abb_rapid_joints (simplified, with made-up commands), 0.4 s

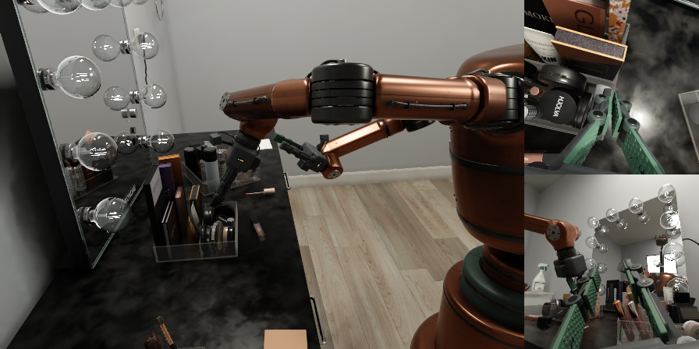R joints 72 9 -73 36 -142 -66 18, 679 244 114, 17 81 57, 90 -37 25, 40. L joints 84 92 -84 92 -108 64 73, 645 562 53, 34 36 -87, 72 -70 -1, 2. Torso joints 248. Camera -116 1161 564, 63 -65 -42, -73 -68 -5
T_ROB_R: MoveAbsJ [71.9,8.9,-72.9,36.3,-141.6,-65.8,18.1], v10, fine, tool0;
T_ROB_R: g_MoveTo 39.7;
T_ROB_L: MoveAbsJ [84.0,92.3,-84.5,92.1,-107.7,64.0,72.8], v10, fine, tool0;
T_ROB_L: g_MoveTo 2.2;
Set_torso [248.1];

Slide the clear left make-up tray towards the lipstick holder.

T_ROB_L: MoveAbsJ [84.9,88.3,-83.8,89.8,-108.2,65.7,73.5], v80, fine, tool0;
T_ROB_L: g_MoveTo 0.0;
